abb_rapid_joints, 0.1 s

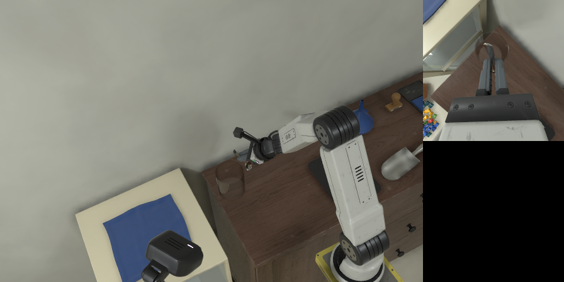R joints -3 23 126 -73 -26 30, 568 101 229, 56 45 -70, 74 -65 17, 6. Camera -254 447 1454, 59 -18 -78, -42 -90 -11
MoveAbsJ [-2.7,23.2,125.6,-72.9,-26.1,30.0], vmax, fine, tool0;
g_MoveTo 5.7;

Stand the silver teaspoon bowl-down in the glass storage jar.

MoveAbsJ [-2.2,30.0,117.7,-74.5,-36.5,37.1], vmax, fine, tool0;
g_MoveTo 0.0;
